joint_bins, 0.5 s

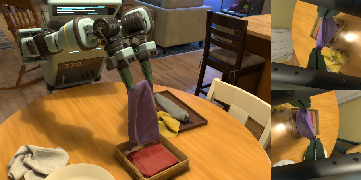R joints 143 2 -79 34 84 -81 -72, 751 -57 306, 49 19 -85, 82 22 52, 4. L joints 152 -3 -103 40 94 -82 -35, 723 39 304, 51 7 -85, -83 -22 -52, 2. Torso joints 292. Base. Camera 1450 -469 717, -75 47 -47, 51 86 5

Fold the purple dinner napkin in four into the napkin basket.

128 132 117 135 136 134 132 8 126 130 127 134 126 131 132 7 129 128 128 128
